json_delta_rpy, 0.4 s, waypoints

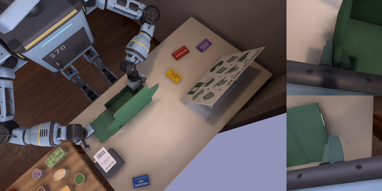R 470 -251 43, 0 0 -100, -1 -100 0, 0. L 481 167 28, 51 -1 -86, -1 -100 1, 9. Base. Camera 808 -20 1049, -28 16 -95, 68 73 -9

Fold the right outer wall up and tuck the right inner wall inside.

{"right": {"position": {"x": -1.4, "y": 1.7, "z": -19.4}, "rotation": {"roll": -0.1, "pitch": 0.0, "yaw": -0.2}}, "left": {"position": {"x": 1.1, "y": 0.3, "z": -6.1}, "rotation": {"roll": -0.1, "pitch": -0.9, "yaw": 0.3}, "grip": 0.08}, "base": {"forward": 0.1, "left": -0.1, "turn_left": 0.0}}
